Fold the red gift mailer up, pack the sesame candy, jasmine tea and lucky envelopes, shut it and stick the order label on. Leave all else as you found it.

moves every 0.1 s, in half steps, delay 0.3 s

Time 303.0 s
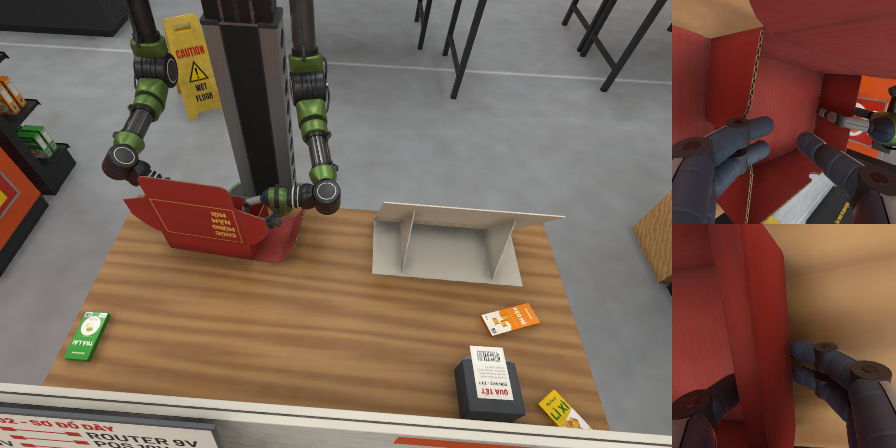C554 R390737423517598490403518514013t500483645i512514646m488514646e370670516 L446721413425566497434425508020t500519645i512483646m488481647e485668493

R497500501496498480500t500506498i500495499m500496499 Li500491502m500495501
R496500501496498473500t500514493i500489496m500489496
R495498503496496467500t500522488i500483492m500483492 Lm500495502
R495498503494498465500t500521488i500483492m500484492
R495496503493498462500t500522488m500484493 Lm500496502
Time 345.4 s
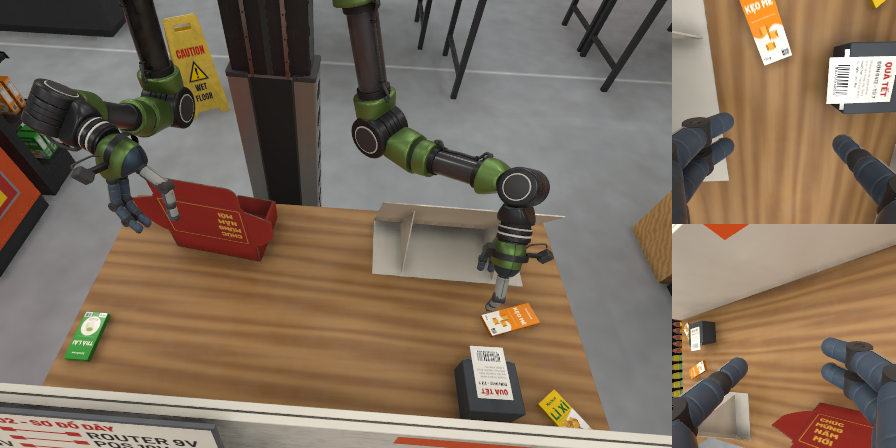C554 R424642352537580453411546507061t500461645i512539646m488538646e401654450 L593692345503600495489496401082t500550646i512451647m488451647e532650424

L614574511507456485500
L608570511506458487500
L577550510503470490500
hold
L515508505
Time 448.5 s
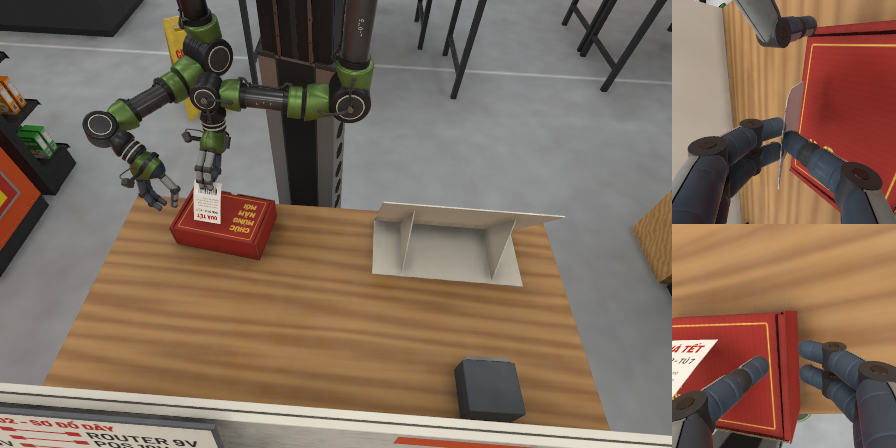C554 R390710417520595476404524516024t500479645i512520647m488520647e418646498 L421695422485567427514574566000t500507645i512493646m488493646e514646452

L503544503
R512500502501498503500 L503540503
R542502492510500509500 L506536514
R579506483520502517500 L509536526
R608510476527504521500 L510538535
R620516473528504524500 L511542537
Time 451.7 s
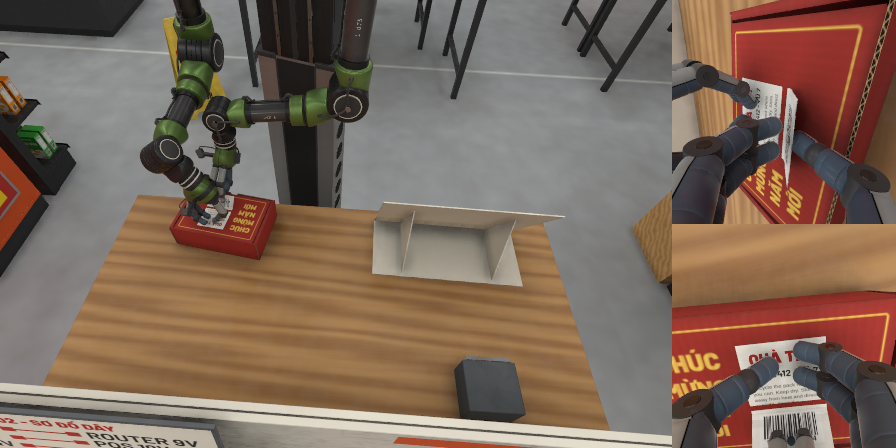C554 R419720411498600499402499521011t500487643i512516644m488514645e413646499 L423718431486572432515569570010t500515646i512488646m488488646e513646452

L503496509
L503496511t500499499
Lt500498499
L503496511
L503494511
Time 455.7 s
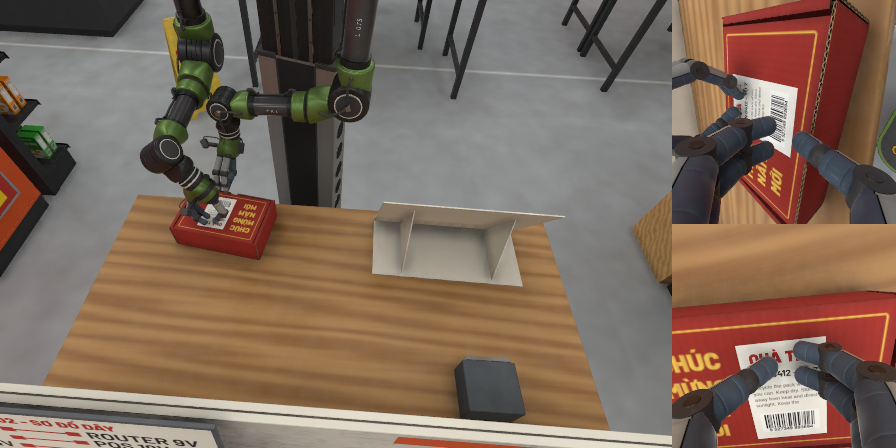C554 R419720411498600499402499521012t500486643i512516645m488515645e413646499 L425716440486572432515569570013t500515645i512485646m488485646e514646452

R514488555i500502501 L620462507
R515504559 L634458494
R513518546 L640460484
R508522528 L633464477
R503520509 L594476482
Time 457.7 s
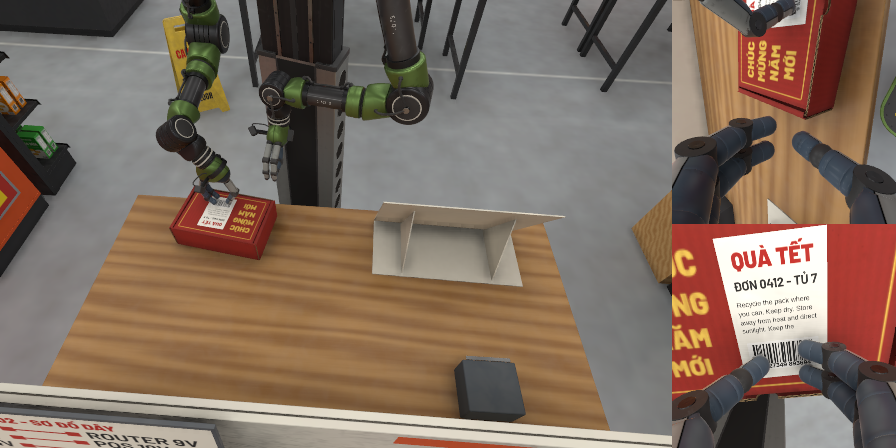C554 R423720430499600500402499520023t500480645i512520647m488519646e415643517 L461705441485572432515569570013t500515645i512485646m488485646e548640443

hold
Rt500498501
Ri500500501
hold
Rt500498502m500501501
Rt500497502
R499506504t500487501i500511501m500512500 Lt500509500i500491500m500491500
R497490503t500483501i500514501m500515500 Lt500516500i500484500m500484500
R491464508t500481501i500516501m500516500
R479434512t500486501i500512500m500506500
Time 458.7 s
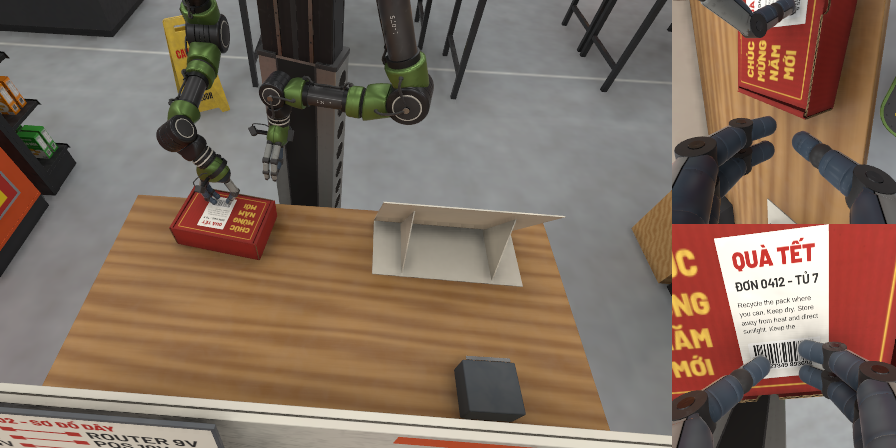C554 R423720430499600499402499520023t500480645i512520646m488519647e415643517 L461705441485572432515569570014t500516645i512485646m488485646e548640443

R459414523t500499500i500501500m500499500 Lt500503500
R435412538t500506500i500496500
R413424548m500497500
R398442556
R409462549
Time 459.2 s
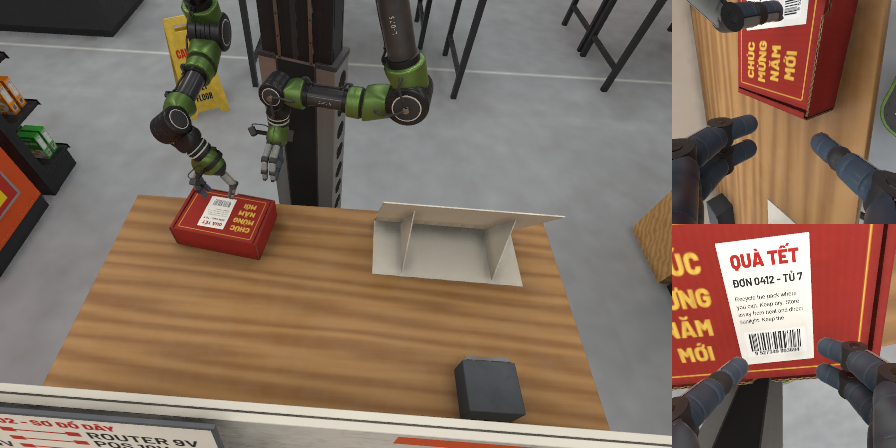C554 R421712432499600500402499521056t500461646i512535647m488533647e417642520 L461705440485572432515569571044t500531645i512470646m488470646e548640443

R440480531
R470492516
hold
hold
hold
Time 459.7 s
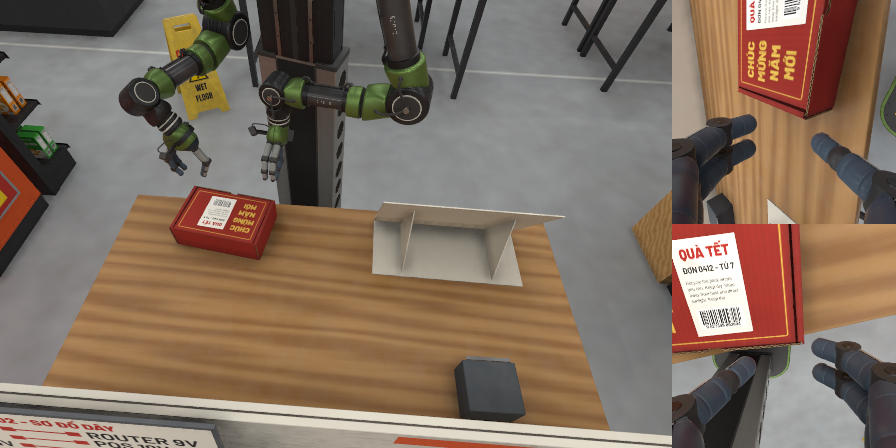C554 R404701441499600499402500521046t500468646i512531647m488531647e428640520 L461705441485572432515569570045t500531645i512469646m488469646e548640443

hold
hold
hold
hold
hold
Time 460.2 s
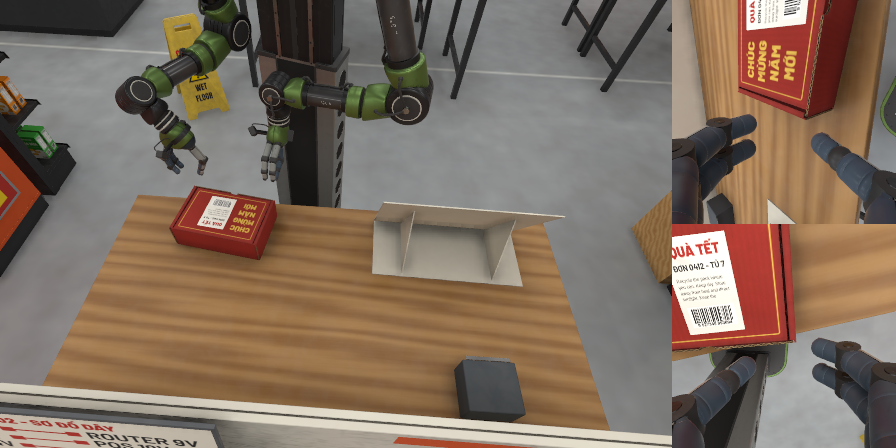C554 R402701441499600500402499521046t500468646i512531647m488531647e429640520 L461705441485572432515569570045t500531645i512469646m488469646e548640443

hold
hold
hold
hold
hold
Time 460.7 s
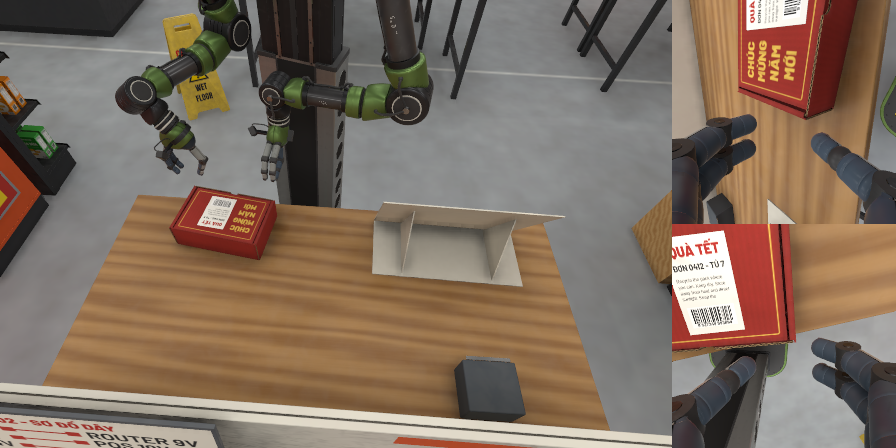C554 R402701441499600500402499521046t500468646i512531647m488531647e429640520 L461705441485572432515569570045t500531645i512469646m488469646e548640443

done
